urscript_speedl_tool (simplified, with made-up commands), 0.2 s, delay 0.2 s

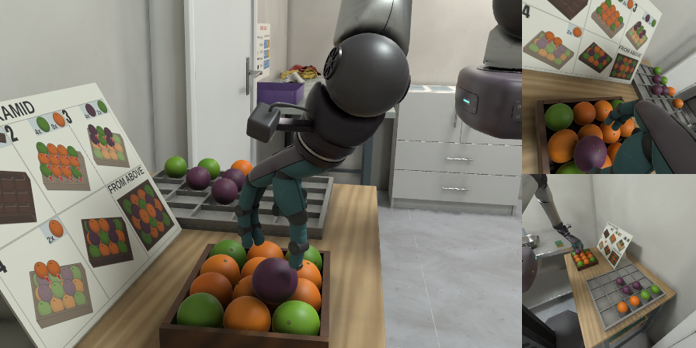R 17 251 591, 0 100 0, -61 0 79, 63, tips 15 8 125, 24 86 125, 7 86 125, -10 40 65, -21 40 58. Base. Camera 1205, 0 27 96, 100 -1 0

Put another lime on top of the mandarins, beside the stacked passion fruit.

speedl(in_tool([-0.097, 0.215, 0.012, 0.00, 0.00, 0.07]), a=5)
rq_move(82)
set_thumb([0.000, 0.000, 0.000])
set_index([0.000, 0.000, 0.000])
set_middle([0.000, 0.000, 0.000])
set_ring([0.000, 0.000, 0.000])
set_little([0.000, 0.000, 0.000])
set_base([0.000, 0.000, 0.00])
